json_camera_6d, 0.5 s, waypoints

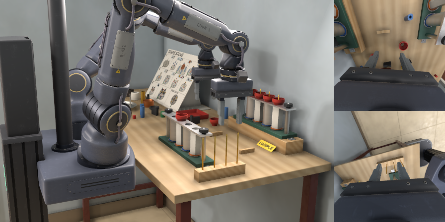R 184 27 1222, 0 97 26, -97 6 -24, 44. L 159 -59 1733, 0 97 25, -97 6 -24, 61. Base. Camera 549, 0 -97 -26
{"right": {"position": [0.184, 0.027, 1.222], "rotation": [0.245, 0.251, -0.937, -0.970, 0.064, -0.236], "gripper": 0.044}, "left": {"position": [0.159, -0.059, 1.733], "rotation": [0.249, 0.246, -0.937, -0.968, 0.063, -0.241], "gripper": 0.061}, "base": [0.000, 0.000, 0.000]}

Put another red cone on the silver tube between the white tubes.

{"right": {"position": [0.184, 0.027, 1.222], "rotation": [0.245, 0.251, -0.937, -0.970, 0.063, -0.236], "gripper": 0.044}, "left": {"position": [0.205, -0.038, 1.828], "rotation": [0.393, 0.238, -0.888, -0.920, 0.105, -0.378], "gripper": 0.061}, "base": [0.000, 0.000, 0.000]}
